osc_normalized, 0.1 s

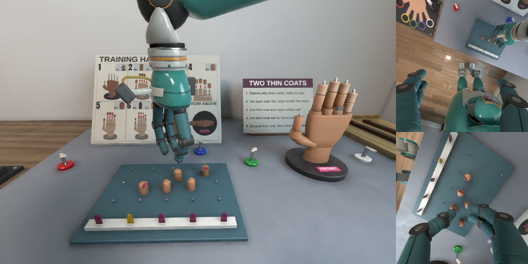R 476 -84 95, 0 0 -100, 97 24 0, 21, tips 0 -20 145, 12 18 146, -12 18 147. L 354 113 405, 0 0 -100, 0 -100 0, 126, tips 0 75 145, 12 -74 147, -12 -74 147. Base. Head -20 24. Camera 193 -31 259, 86 -31 -41, -34 -94 0

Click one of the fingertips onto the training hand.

[0.000, 0.101, -0.050, -0.002, 0.001, 0.221, 0.67, 0.000, 0.000, 0.000, 0.000, 0.000, 0.000, 0.000, 0.000, 0.000, 0.000, 0.000, 0.000, 0.000, 0.000, 0.000, -1.00, 0.000, 0.000, 0.000, 0.000, 0.000, 0.000, 0.000, 0.000, 0.000, 0.000, 0.000, 0.000, 0.000, 0.000]
